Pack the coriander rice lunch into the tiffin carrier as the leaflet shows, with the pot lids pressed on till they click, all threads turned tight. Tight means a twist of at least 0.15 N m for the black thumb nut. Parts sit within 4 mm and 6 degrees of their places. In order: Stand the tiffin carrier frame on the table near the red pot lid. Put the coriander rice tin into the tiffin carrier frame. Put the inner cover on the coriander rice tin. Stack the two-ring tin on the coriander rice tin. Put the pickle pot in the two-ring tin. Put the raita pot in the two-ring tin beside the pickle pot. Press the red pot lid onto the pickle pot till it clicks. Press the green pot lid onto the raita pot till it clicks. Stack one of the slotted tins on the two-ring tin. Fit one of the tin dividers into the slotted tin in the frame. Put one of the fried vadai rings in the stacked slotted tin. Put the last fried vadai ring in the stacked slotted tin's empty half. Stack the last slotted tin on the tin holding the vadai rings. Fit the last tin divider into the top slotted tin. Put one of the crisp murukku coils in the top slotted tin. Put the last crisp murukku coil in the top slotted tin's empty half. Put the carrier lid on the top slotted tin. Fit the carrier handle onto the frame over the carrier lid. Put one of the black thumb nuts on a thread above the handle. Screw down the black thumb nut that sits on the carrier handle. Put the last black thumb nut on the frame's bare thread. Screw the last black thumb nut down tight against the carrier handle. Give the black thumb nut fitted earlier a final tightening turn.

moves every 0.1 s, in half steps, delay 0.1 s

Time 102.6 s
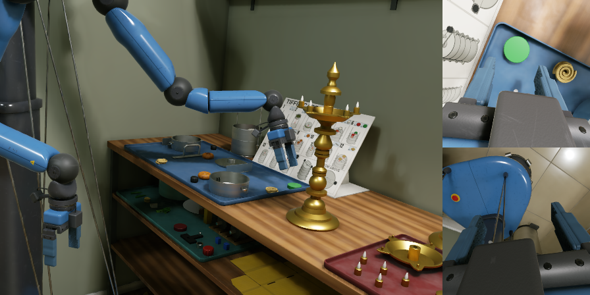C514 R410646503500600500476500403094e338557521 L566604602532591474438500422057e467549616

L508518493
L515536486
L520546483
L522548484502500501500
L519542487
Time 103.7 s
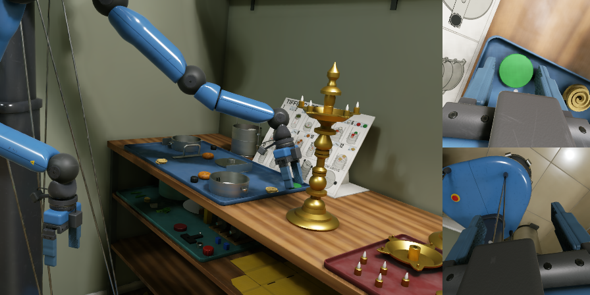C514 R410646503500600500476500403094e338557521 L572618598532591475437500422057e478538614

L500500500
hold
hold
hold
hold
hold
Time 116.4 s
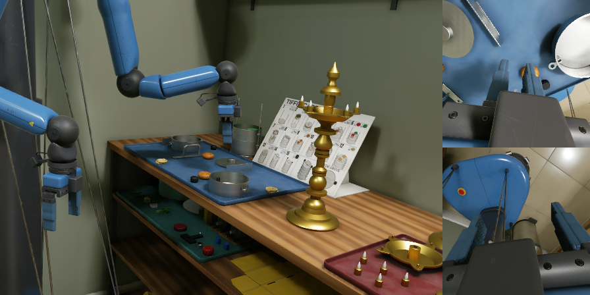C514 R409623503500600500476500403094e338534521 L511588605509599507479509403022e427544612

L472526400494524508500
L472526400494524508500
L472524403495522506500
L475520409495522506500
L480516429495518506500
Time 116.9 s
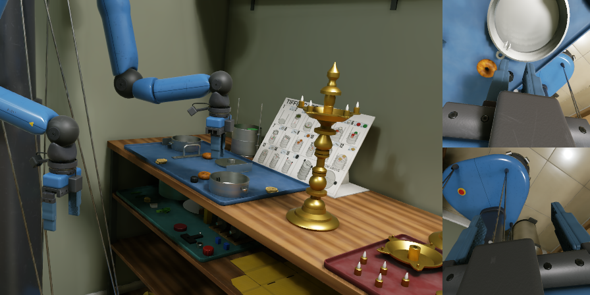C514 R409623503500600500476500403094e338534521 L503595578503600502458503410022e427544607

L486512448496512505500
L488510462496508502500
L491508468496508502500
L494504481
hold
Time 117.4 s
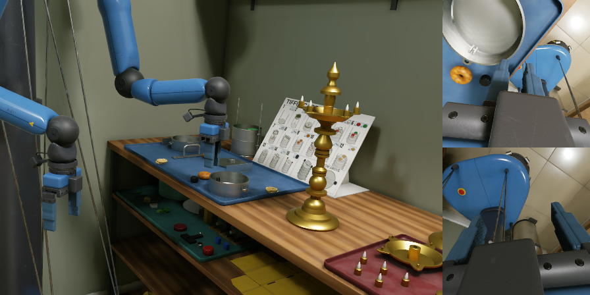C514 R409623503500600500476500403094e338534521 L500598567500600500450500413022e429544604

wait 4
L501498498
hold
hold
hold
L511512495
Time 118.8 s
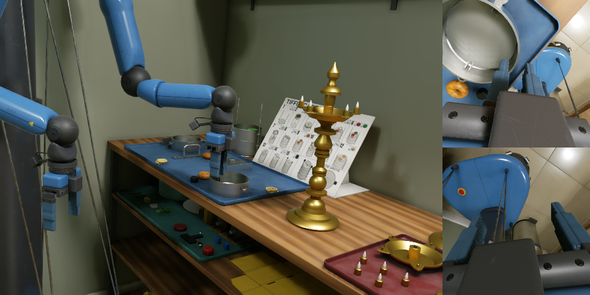C514 R410623503500600500476500403094e338534521 L506606564499600500449500414022e436541600

L504534498
L500528500
L500516500
hold
L500500500
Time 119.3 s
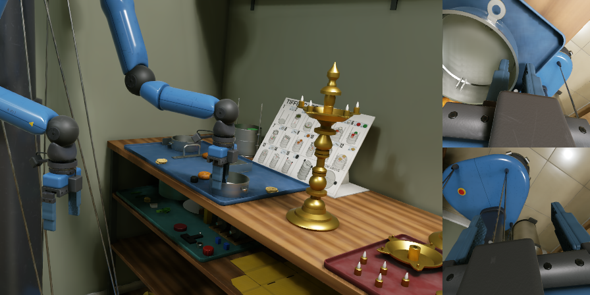C514 R409623503500600500476500403094e338534521 L507613563500600500449500414022e438540599

L500500500500500500478
hold
hold
hold
hold
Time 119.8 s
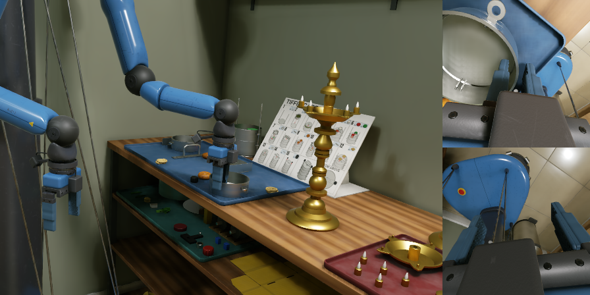C514 R409623503500600500476500403094e338534521 L507613563500600500449500414009e438540599

hold
hold
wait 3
L499484502
L499468504
L501462513
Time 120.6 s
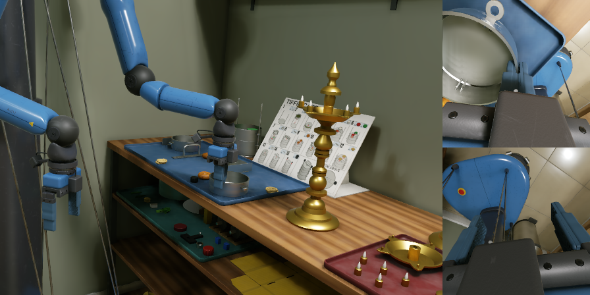C514 R410623503500600500476500403094e338534521 L507611563500600500449500414004e437541600

L501462526
L500456547
L502450568
L503450584502498501500
L503452594
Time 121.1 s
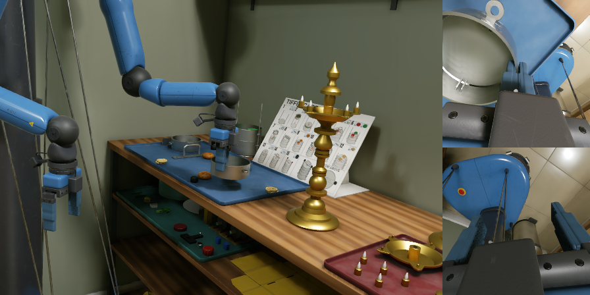C514 R409623503500600500476500403094e338534521 L508599576500600500449500414004e433543606

L502456598
L504460600
L504462600502498501500
L506464601
L507464602
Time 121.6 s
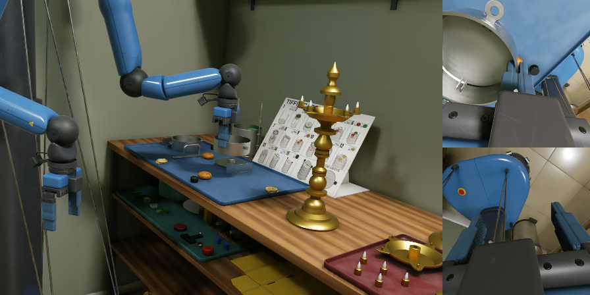C514 R409623503500600500476500403094e338534521 L509587603499600500451499413004e431544612

L507466602501500498500
L507468602502498497500
L508470605504498495500
L509472606503498492500
L510472604503498492500
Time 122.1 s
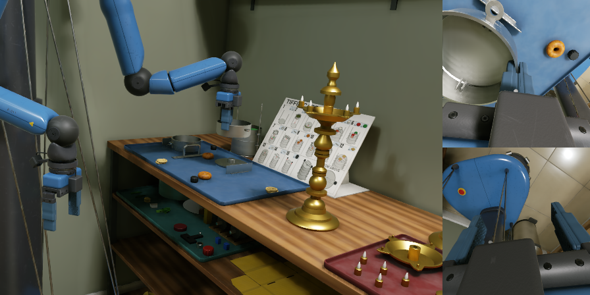C514 R409623503500600500476500403094e338534521 L510579628501600500451501413004e434543618

L510472604505500494500
L510472604506500495500
L512472603505498496500
L513470604504498498500
L516468603
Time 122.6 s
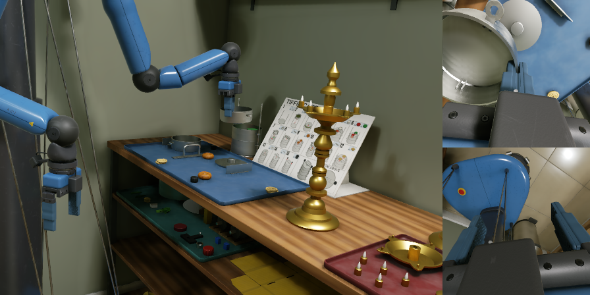C514 R409623503500600500476500403094e338534521 L513571659507600503453506412004e441539629

L518468600503500500500
L527468592500502503500
L535470580498504506500
L536476559498506506500
L533486536499506504500
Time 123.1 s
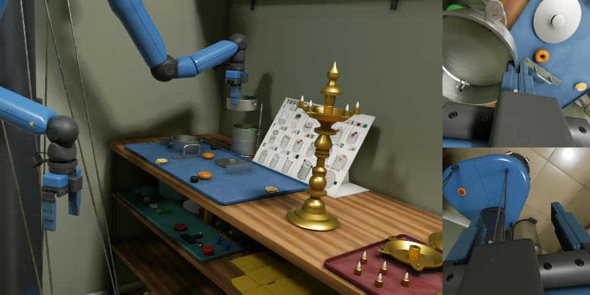C514 R409623503500600500476500403094e338534521 L520564683504600502451504413004e453530642

L529494524499504504500
L526496519499504504500
L515496511
hold
hold
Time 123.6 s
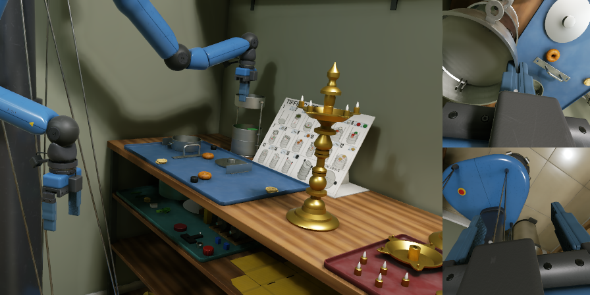C514 R410623503500600500476500403094e338534521 L527562690500600500448500415004e461522648

hold
hold
L500502500
L498504499500502500500
L498506499
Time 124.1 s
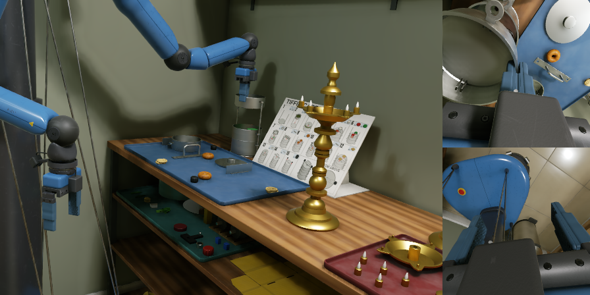C514 R410623503500600500476500403094e338534521 L527563690500600500447500415004e461522648

L500508500
L500510500
L498512499
hold
hold
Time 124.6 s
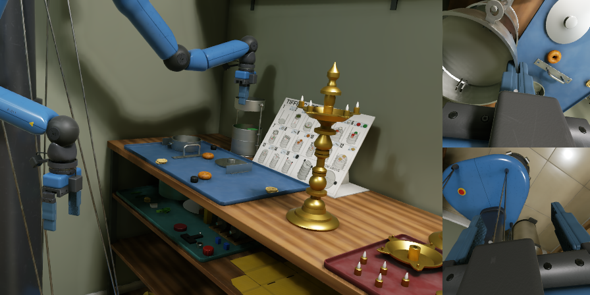C514 R410623503500600500476500403094e338534521 L527565690500600500447500415004e460522648

L500498500
hold
L500502500
L500516500
L500534500
L500550500
L500556500
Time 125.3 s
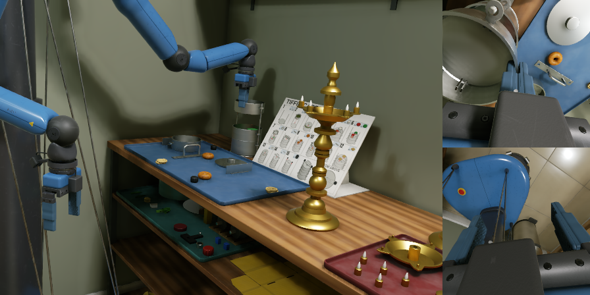C514 R409623503500600500476500403094e338534521 L527571690500600500447500415004e460523647

L498552499501502498500
L498544499
L498532499
L500520500
L500516500
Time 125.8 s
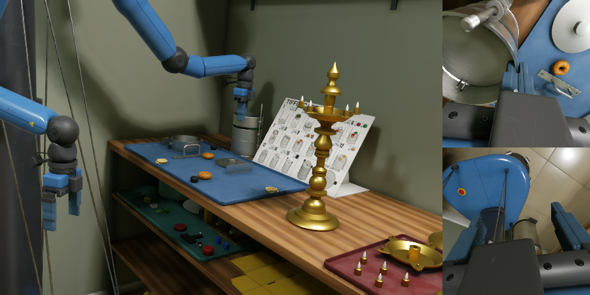C514 R410623503500600500476500403094e338534521 L527583690500600500446500416004e459524647

L500514500
hold
L500502500
hold
hold
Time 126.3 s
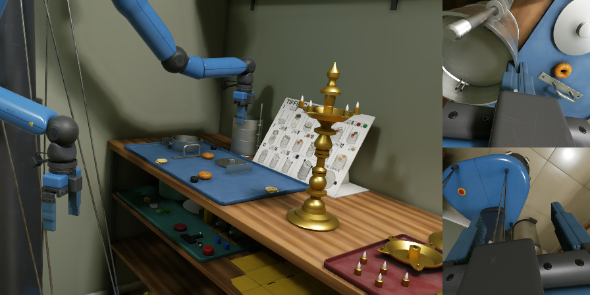C514 R409623503500600500476500403094e338534521 L527585690500600501446501416004e459524647

L500502500500500500512
hold
hold
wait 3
L500490500
L498474499
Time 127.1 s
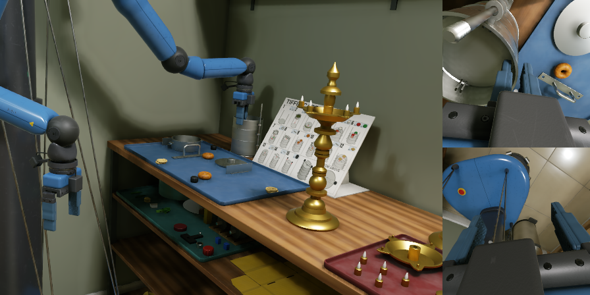C514 R410623503500600500476500403094e338534521 L527586690500600501446501416016e459524647

L500462497500498500512
L499460494500496500500
L498468486500492500500
L497480473500486500500
L498492459500478500500
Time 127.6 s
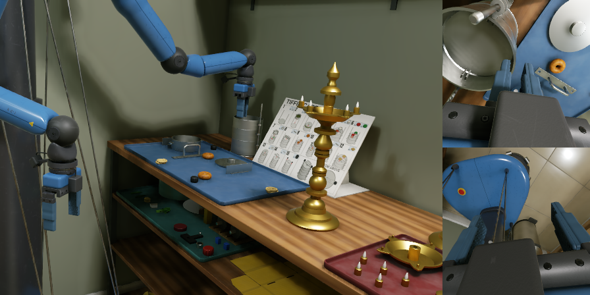C514 R409623503500600500476500403094e338534521 L526577687500600501450501413028e458526645

L496498445500470500500
L494506436498466499500
L494514434498464499500
L495520432500464500500
L494524434500464500500
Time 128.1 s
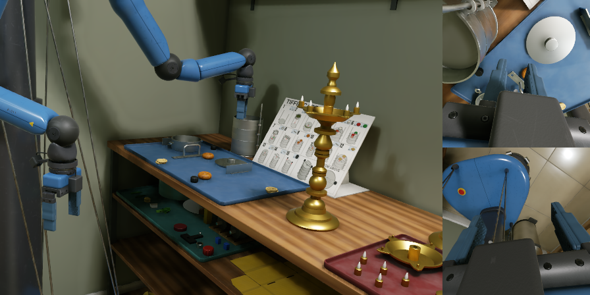C514 R409623503500600500476500403094e338534521 L525578671501600501478501402028e453532635

L494528434498464499500
L496530435497464500500
L494532434497464500500
L494534434500464500500
L495534432500464500500
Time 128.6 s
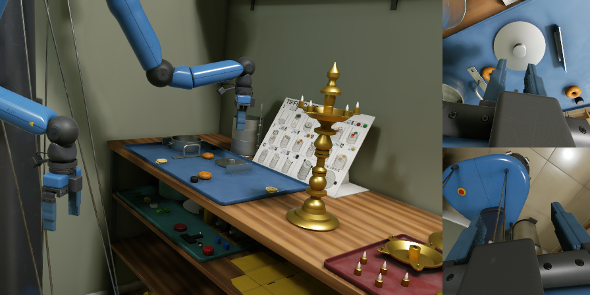C514 R409623503500600500476500403094e338534521 L524586653501600501513501401028e447537627

L495532432498464499500
L496532435498464499500
L494532436499466502500
L494530444499470502500
L496524458498476499500
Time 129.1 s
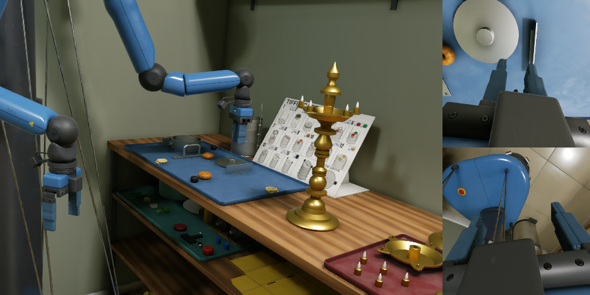C514 R409623503500600500476500403094e338534521 L522596635500600501545501411028e443539620

L498518466498482499500
L497514470500484500500
L497510480500488500500
L499504492
hold
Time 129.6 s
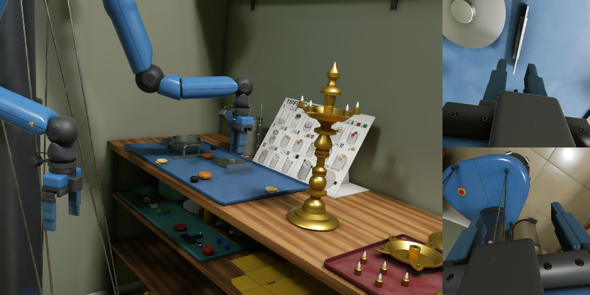C514 R409623503500600500476500403094e338534521 L522600627500600501558500419028e442540618

hold
hold
L508520506
L516540512499502502500
L518548513
L517548510
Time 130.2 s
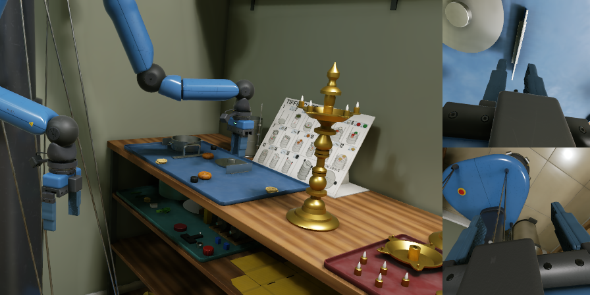C514 R409623503500600500476500403094e338534521 L524606629499600500557500418028e446538619

L508546506
L502538501
L500522500
L500506500
hold
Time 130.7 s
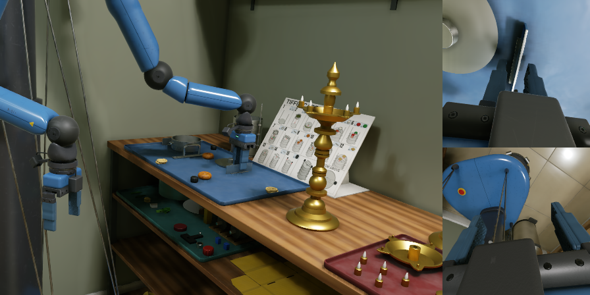C514 R409623503500600500476500403094e338534521 L526615630499600500557500418028e449537620

L500500500500500500472
hold
L500498500
hold
hold
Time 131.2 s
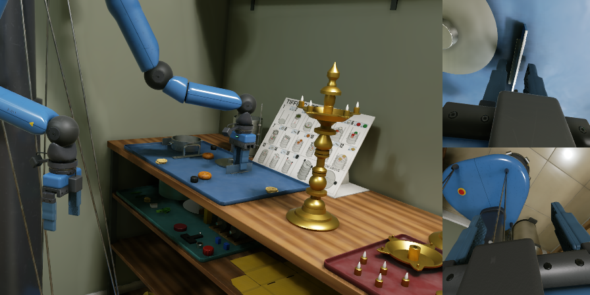C514 R410623503500600500476500403094e338534521 L526615630499600500557500418015e449537620

hold
hold
hold
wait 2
L499484502500502500500
L499468504500504500500
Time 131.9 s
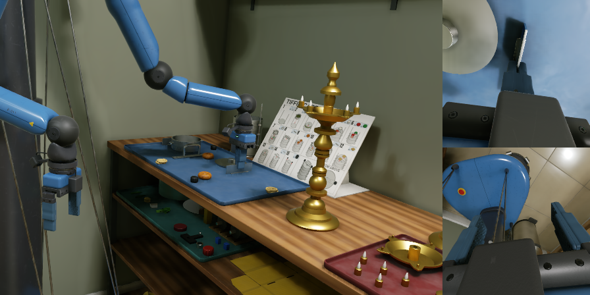C514 R409623503500600500476500403094e338534521 L526615630499600500557500418001e449537620

L499462512500506500500
L499464522500510500500
L500458537500520500500
L499452552500528500500
L499450562500534500500
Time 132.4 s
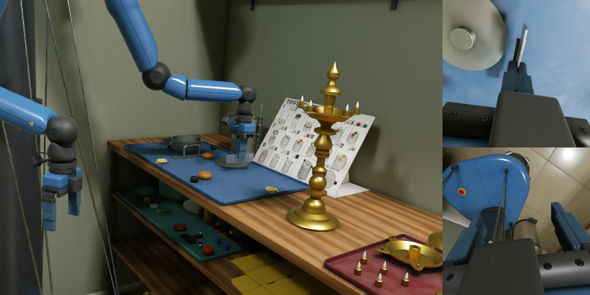C514 R409623503500600500476500403094e338534521 L526604636500600500546500411001e447537622

L499452566500536500500
L500454567500536500500
L500456567502536501500
L499460566502536501500
L500460564500536500500
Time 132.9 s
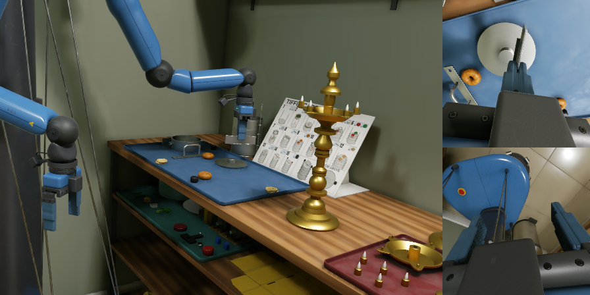C514 R409623503500600500476500403094e338534521 L525591654500600500514500401001e450535629

L502460566500536500500
L500462564502536501500
L501464563502536501500
L501464563500536500500
L501464563500536500500
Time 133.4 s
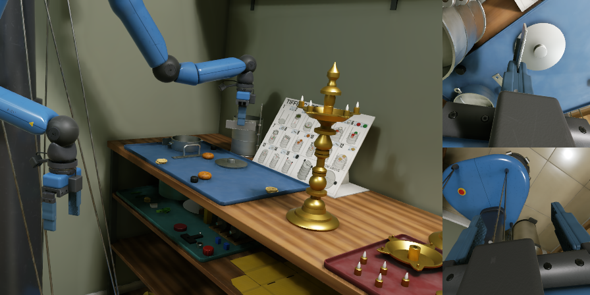C514 R409623503500600500476500403094e338534521 L526581672500600500479500402001e455530638

L502466561500536500500
L505466558500536500500
L506466556500536500500
L509468556502536501500
L511470553502536501500
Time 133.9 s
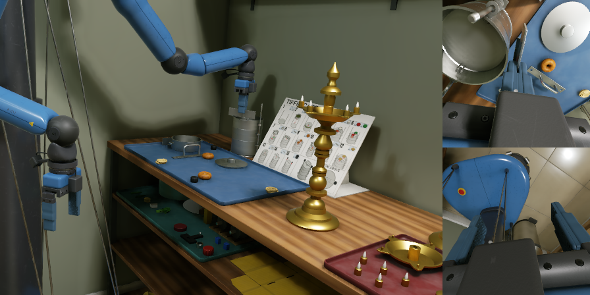C514 R409623503500600500476500403094e338534521 L527572688499600499447499415001e461522648

L516470549501536498500
L520472544501532498500
L520476534500528500500
L521482525500522500500
L520484520501518498500
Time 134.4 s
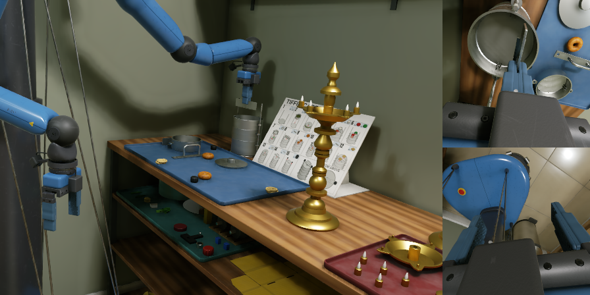C514 R409623503500600500476500403094e338534521 L532565700499600500424499435001e467511656

L518486516501514498500
L511492508501508498500
hold
hold
hold
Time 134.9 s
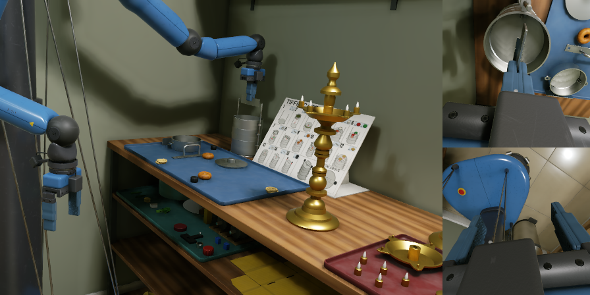C514 R410623503500600500476500403094e338534521 L535563703500600500419500442001e469508657

R500504500 L500504500
R500518500e500518500 L500518500e502516501
R500534500e500536500 L500534500e502534501
R500542500e500544500 L498542499e500542500
R500540500e500540500 L500540500e502538501
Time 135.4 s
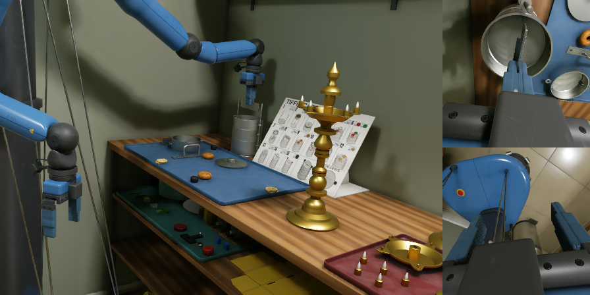C514 R409630503500600500476500403094e338540521 L535569703500600500419500442001e469514657

R500530500e497536500 L500530500e502534501
R500514500e497522500 L500514500e502520501
hold
hold
hold
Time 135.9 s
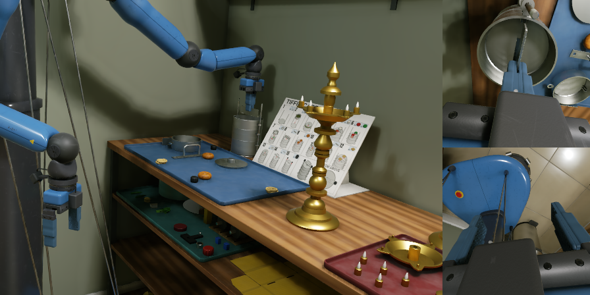C514 R409634503500600500476500403094e338545521 L535573703500600500419500442001e469519657

hold
L498508499
L498514499
L500510500
hold
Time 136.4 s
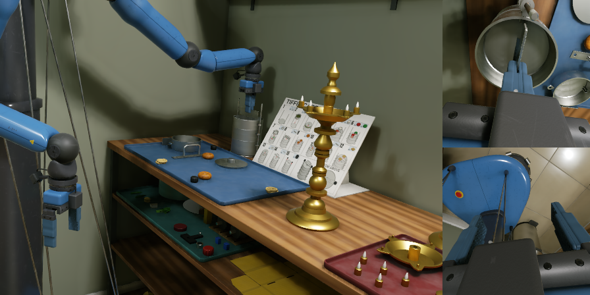C514 R410634503500600500476500403094e338545521 L535575703500600500419500442001e469519657

hold
hold
L500502497
L500504497499500502500
L500510497
L500514500
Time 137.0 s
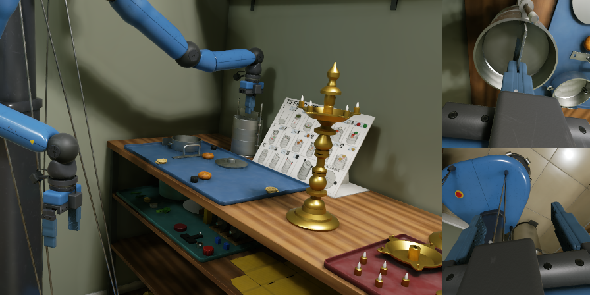C514 R410634503500600500476500403094e338545521 L535577703499600500419499442001e470519657

L500518500
L500520500
L500520500
L500520500
L500518500
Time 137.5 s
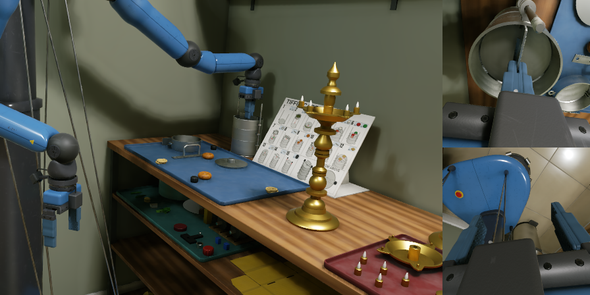C514 R410634503500600500476500403094e338545521 L535582702499600500419499442001e470518657

L500518500
L500518500
L500514500
L500508500
hold
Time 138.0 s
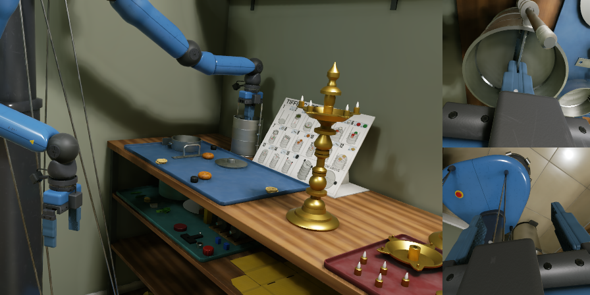C514 R409634503500600500476500403094e338545521 L535586703499600500419499442001e470518657

hold
hold
L500502500498500499514
R500500500
hold
hold
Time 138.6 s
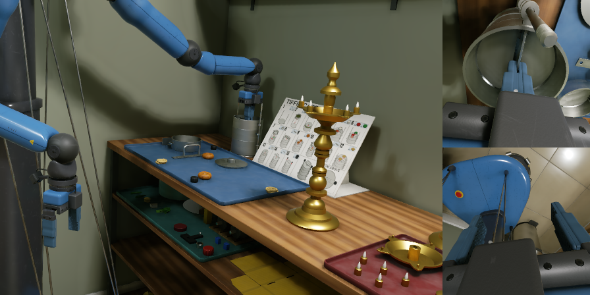C514 R409634503500600500476500403094e338545521 L535586703500600500419500442004e470518657

hold
hold
L500490500
L498474499
L498462499500500500540
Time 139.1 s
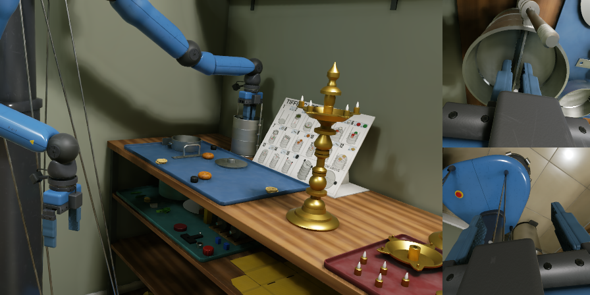C514 R410634503500600500476500403094e338545521 L535585703500600499419500442015e470518657

L497456498502500501540
L490462493502500501540
L481478486500500500540
L469488475503500500534
L453492463506500499500
